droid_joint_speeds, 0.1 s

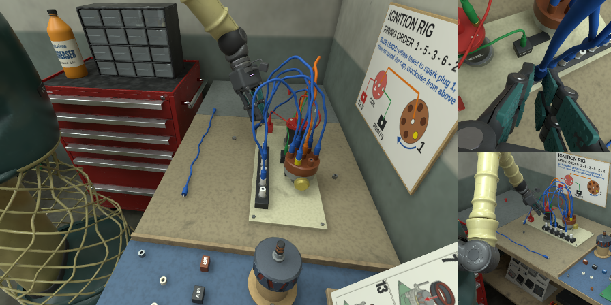R joints 137 -8 0 98 -44 -39 110, 821 -273 158, 18 -51 -84, -94 -35 1, 13. Torso joints 657. Base. Camera 507 -868 520, 27 74 -61, 94 -35 -1

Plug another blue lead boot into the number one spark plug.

[-0.08, -0.01, -0.06, -0.02, -0.01, 0.08, 0.01, 1.00, 0.001, 0.000, 0.000, 0.00]
